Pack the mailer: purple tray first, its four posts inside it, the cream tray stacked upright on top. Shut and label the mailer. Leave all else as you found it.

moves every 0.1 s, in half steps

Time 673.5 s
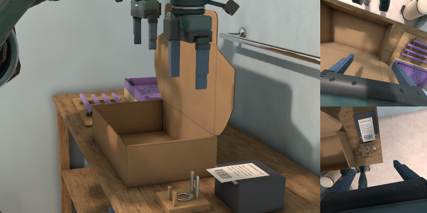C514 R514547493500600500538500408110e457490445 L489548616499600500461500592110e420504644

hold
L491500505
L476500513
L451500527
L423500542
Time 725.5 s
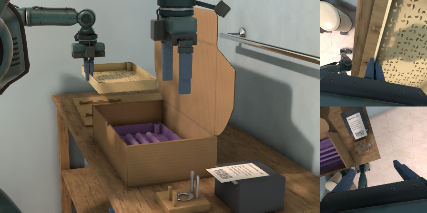C514 R508547484500600500524500403110e444490445 L434588693500600501595500531003e359532683

L469478409
L502488387
L525494374499500502500
L533498369
L538500369
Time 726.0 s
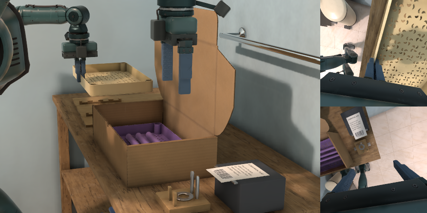C514 R508547484500600500524499403110e444490445 L434585664500600501595500533003e362532684

Re502500501 L542500371498500499500e598500513
L546500371
L548498372498500499500
L546500371
L548498372e643498468
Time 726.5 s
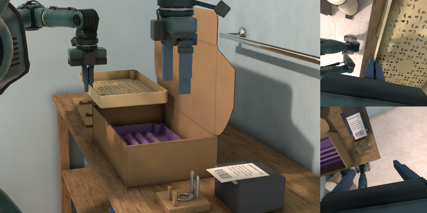C514 R508547484500600499524499403110e444490445 L445585630499600501594500533003e394532684

L548498372e638492450
L547500374
L544500379
L542500387
L540500401
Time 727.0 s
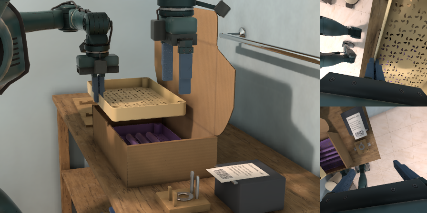C514 R508547484500600500524499403110e444490445 L457585598499600501594500533003e428532666

L538500414
L538500423
L535502428e549498437
L527502446e532494453
L517500466
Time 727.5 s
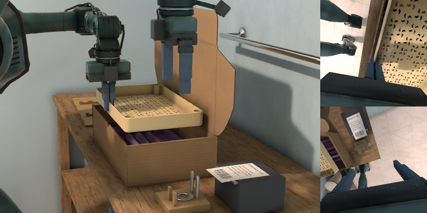C514 R508547484501600500524499403110e444490444 L466586578500600500594500533003e443531649

L508498484
hold
hold
L500500500
L502502501
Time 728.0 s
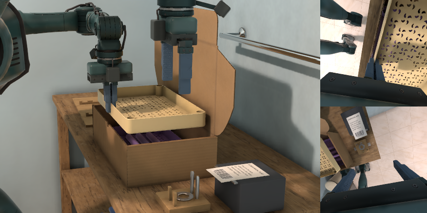C514 R508547484500600500524500403110e444490444 L467586576500600500594500533003e444531647

L505512503
L510524503
L512536504
L512546504
L505556503
